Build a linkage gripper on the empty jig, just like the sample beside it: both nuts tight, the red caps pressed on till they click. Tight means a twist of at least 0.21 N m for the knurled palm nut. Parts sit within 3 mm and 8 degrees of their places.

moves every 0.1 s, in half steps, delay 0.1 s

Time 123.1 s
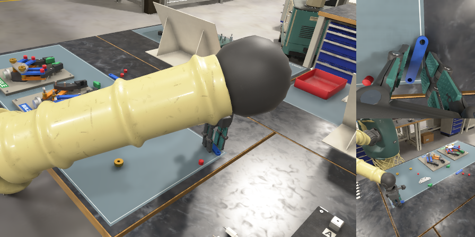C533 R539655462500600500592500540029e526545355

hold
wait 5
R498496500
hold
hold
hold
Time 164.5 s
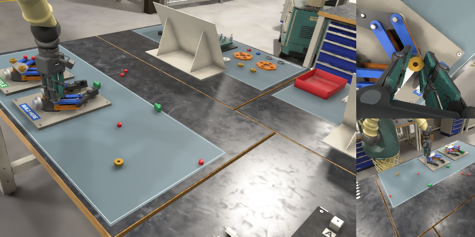C533 R398639497500600500454500411025e399489421

hold
hold
hold
R500496500500496500510
R502494500500486498508
R502494498500448498500
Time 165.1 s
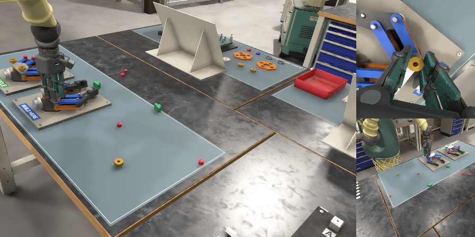C533 R398639497500600500456500410032e399488421

R498500498500412500500
R500502500500396502500e592506506
R500502500500392500500
R500500500500392500500e594516505
R498500498498394500500
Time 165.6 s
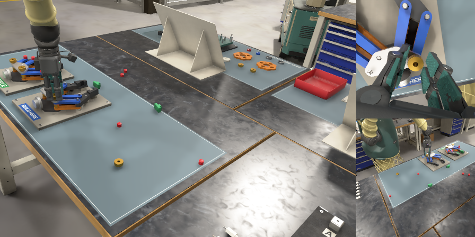C533 R398639497500600501540500408033e421490422

R500500500498394500500
R500500500498394500500e594530507
R498500500500394500500
R498500500500394502500
R498500500498394500500e586546509
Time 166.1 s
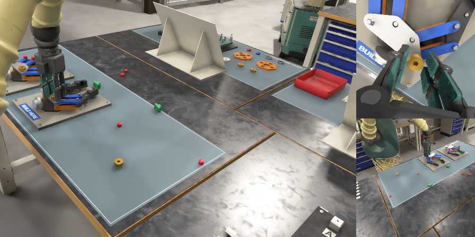C533 R398639497500600500599500487033e446499424

R500500500500394500500
R500502500500394500500
R498500498498392500500e570552509
R498500498498394500500
R500502500500394502500e560554509
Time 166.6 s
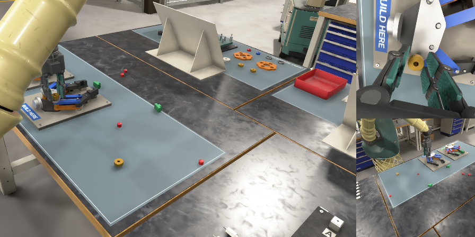C533 R398638497500600500562500578033e466512426

R498502500500392502500
R498500500500392500500e548550507
R498500500500394500500
R500500498500394500500e539548506
R500500498500394500500
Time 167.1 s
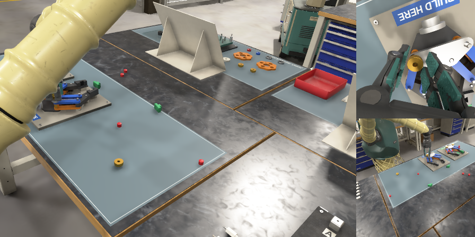C533 R398639497500600500465500594033e479526428

R498502500500394500500e532546507
R498502500498394500500
R500500500498396500500e525538504
R500498500500398500500e523538504
R498500500500402500467
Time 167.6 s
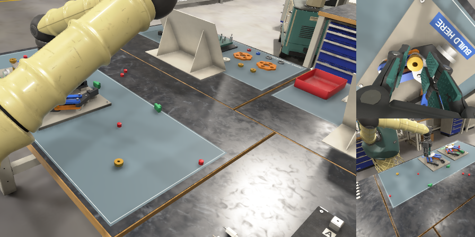C533 R398639497500600500405500530033e485535429

R498500500500432500500
hold
R496500499500528500500e498498500
R496500499500576500500
R496500499500598502500e481468497
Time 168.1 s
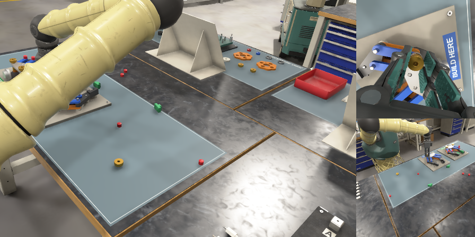C533 R399639497500600500400500498025e487537429

R496500499500604500500
R498500498500606500500e475462496
R496500499500606500500
R496500499500608500500e469458495
R496500499500610500500
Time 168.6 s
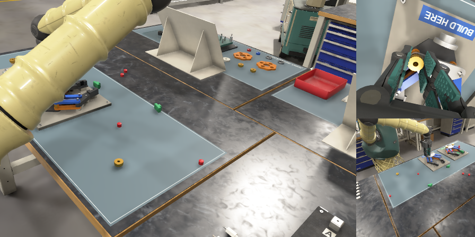C533 R399639497500600500442500582025e480527428

R498500498500610498500e461454496
R498500498500610498500
R498500498500610498500e451450496
R498500498500610500500
R498498500500610500500
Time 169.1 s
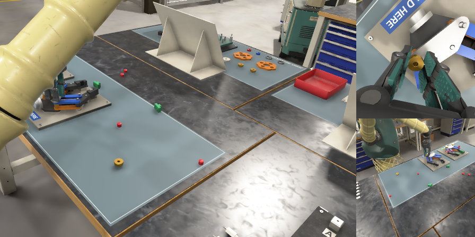C533 R398639497500600500541500591025e468514426

R498498500500610498500e434448494
R498498500500610498500
R498498498500610498500
R498498498500610498500e420452492
R500498498500608498500
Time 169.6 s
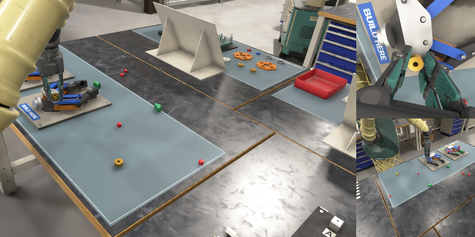C533 R398639497500600500599500511025e449500424

R500498498500608498500
R500498500500608498500e408462492
R500498500500608498500
R500498500502608498500e404472493
R500496500499608496500
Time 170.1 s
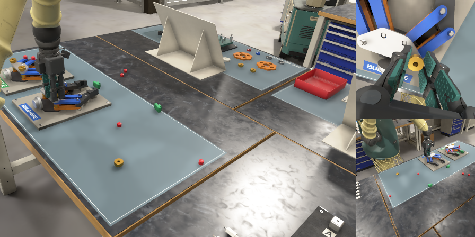C533 R398639497499600500559501420025e425491423

R500496500500608498500
R500496500500608498500e404486493
R500496500499608496500
R500496500499582496500e424496494
R500496500502538498500
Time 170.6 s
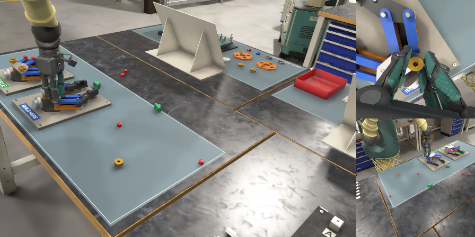C533 R398639497499600500463499407025e402489422

hold
hold
R502496500500496498510
R502494500500488498508
R500496498500450500500
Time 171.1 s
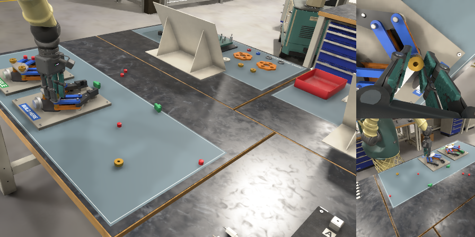C533 R398639497500600500456500410035e401488421

R498500498500412500500
R500502500500396500500e590508506
R500502500498392500500
R500500500498392500500
R500500500500394500500
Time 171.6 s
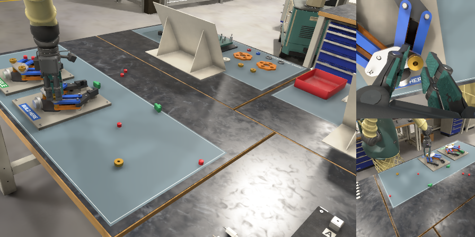C533 R398639497500600500540500408033e423491422

R498500500500394502500e594528507
R498502500498394500500
R500502500498394500500e591538510
R498500500500394500500
R500500500500394500500e586546507
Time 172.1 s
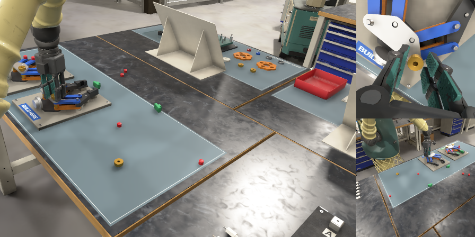C533 R398639497500600500599500487033e447500424

R500500498498394500500
R500500500498394500500
R498500500500392502500e568552507
R496500499500392502500
R500502500500394500500e558552507
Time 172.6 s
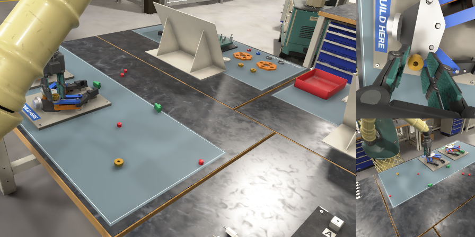C533 R398639497500600500562500578033e467513426

R500502500500394500500
R498500500498394500500e548550507
R498500500500392500500
R498502500500392500500e537546506
R498502498498394500500
